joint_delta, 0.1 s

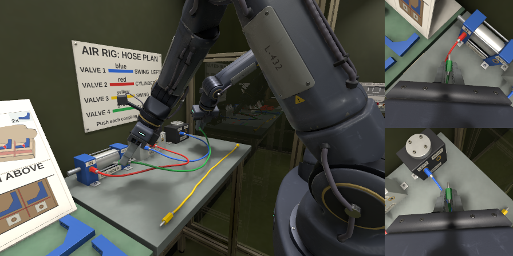R joints -10 33 4 101 109 -50 97, 557 -216 98, 44 -35 -83, -62 -79 0, 13. L joints -13 33 1 100 112 -49 96, 559 206 97, 44 34 -83, 62 -79 0, 13. Torso joints 487. Base. Camera 140 531 320, 50 -83 -26, -85 -52 1

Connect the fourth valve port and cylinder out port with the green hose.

R505508519493491536441487 L513503517497487542436487 B500500500
